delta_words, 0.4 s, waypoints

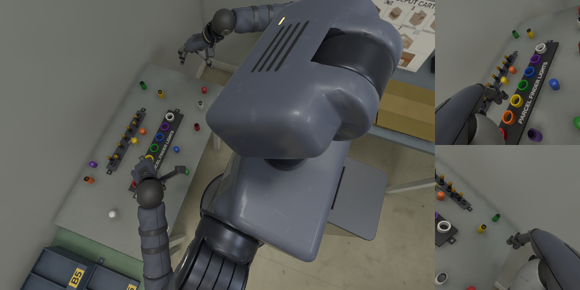R -79 702 593, 2 100 0, -97 2 25, 96, tips 15 -12 123, 24 105 124, 6 106 125, -10 40 66, -21 39 60. L -222 784 170, 0 100 0, 56 0 -83, 96, tips 15 12 123, 24 -105 124, 6 -106 125, -10 -40 66, -21 -39 60. Base. Camera 1777, 0 94 34, 100 0 0

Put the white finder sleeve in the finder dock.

R right 5 down 80 near 74 ccw 4 tipleft 1t500500500i500500500m500500500r500500500l500500500 L right 0t500500500i500500500m500500500r500500500l500500501
